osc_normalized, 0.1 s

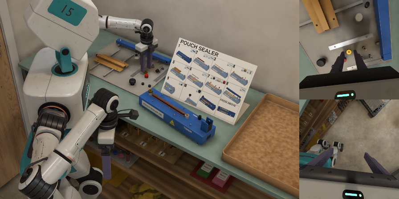R 261 -340 265, 0 0 -100, 0 -100 0, 128. L 388 538 38, 0 0 -100, 69 72 0, 38. Base. Camera 362 -1222 1250, 2 77 -63, 100 0 3

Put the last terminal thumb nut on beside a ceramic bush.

[0.000, 0.000, 0.000, 0.000, 0.000, 0.000, -1.00, -0.006, -0.002, -0.020, 0.000, 0.000, 0.000, 0.41, 0.000, 0.000, 0.000]
